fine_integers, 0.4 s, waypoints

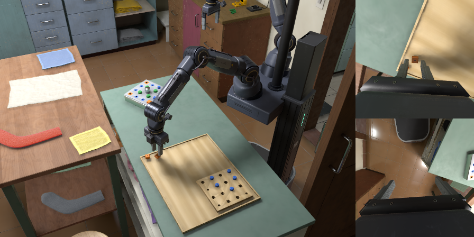R 446 -1 309, 0 0 -100, 0 100 0, 110. L 128 771 56, 0 0 -100, -100 3 0, 32. Base. Camera -691 1522 1157, 52 -57 -64, -74 -67 -1
44576,-128,30888,-2,-31394,20,11000,12809,77080,5630,-21931,22490,-79,3225,0,0,0

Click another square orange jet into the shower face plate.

44547,-81,30897,1,-31390,25,11000,12720,77041,3181,-21938,22479,-68,3225,-1,0,-2
